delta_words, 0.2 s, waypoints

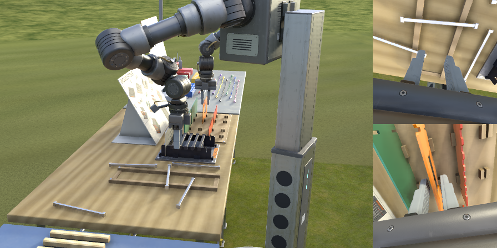R 107 614 2299, 1 100 0, 99 -1 -16, 19. L -25 562 1522, 0 100 0, 16 0 99, 33. Base. Camera 708, 0 31 95, 100 -1 0

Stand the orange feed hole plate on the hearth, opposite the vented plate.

R right 1 tipaway 0
